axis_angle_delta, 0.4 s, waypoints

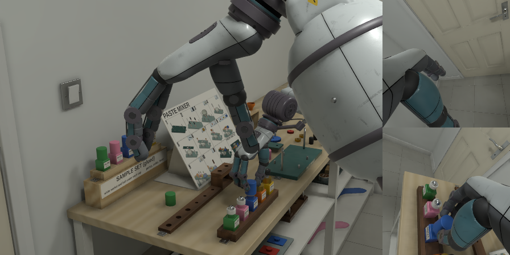R 557 -349 112, 2 0 -100, 86 52 2, 25, tips 22 36 153, 34 82 154, 9 81 155. L 699 398 517, 0 0 -100, -100 0 0, 119, tips 21 14 152, 30 -130 154, 6 -130 154. Base. Camera 681 991 733, 4 -95 -31, -100 -3 -3

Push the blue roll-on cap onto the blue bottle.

right position: 0.0 0.0 -1.2; gripper: 1.0; thumb: 0.2 3.0 -1.1; index: -0.2 -1.5 -0.4; middle: -0.1 -1.6 -0.7
left position: 0.0 0.0 0.0
